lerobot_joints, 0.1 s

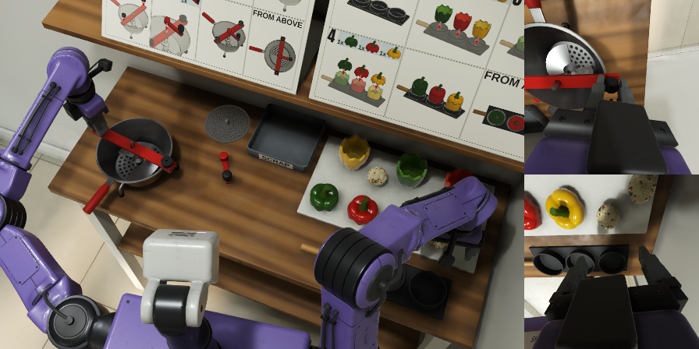R joints 163 -10 -32 115 39 -66 -23, 408 -399 108, 0 0 -100, 0 -100 0, 94. L joints 96 61 100 77 -40 -135 -143, 550 427 120, 0 0 -100, 49 87 0, 27. Torso joints 616. Base. Camera -131 -185 1268, 48 15 -87, 22 -97 -4
{"right_j1.pos": 162.6, "right_j2.pos": -9.8, "right_j3.pos": -32.4, "right_j4.pos": 115.5, "right_j5.pos": 39.0, "right_j6.pos": -66.1, "right_j7.pos": -23.3, "right_grip.pos": 100, "left_j1.pos": 96.4, "left_j2.pos": 61.2, "left_j3.pos": 100.4, "left_j4.pos": 76.8, "left_j5.pos": -40.0, "left_j6.pos": -135.2, "left_j7.pos": -143.3, "left_grip.pos": 28, "t1.pos": 616.4, "forward.pos": 0.0, "left.pos": 0.0, "turn_left.pos": 0.0}

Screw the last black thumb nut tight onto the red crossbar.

{"right_j1.pos": 162.5, "right_j2.pos": -9.8, "right_j3.pos": -32.4, "right_j4.pos": 115.5, "right_j5.pos": 39.0, "right_j6.pos": -66.0, "right_j7.pos": -23.3, "right_grip.pos": 100, "left_j1.pos": 94.5, "left_j2.pos": 61.1, "left_j3.pos": 102.9, "left_j4.pos": 76.9, "left_j5.pos": -40.4, "left_j6.pos": -136.3, "left_j7.pos": -156.4, "left_grip.pos": 0, "t1.pos": 616.7, "forward.pos": 0.1, "left.pos": 0.0, "turn_left.pos": 0.0}
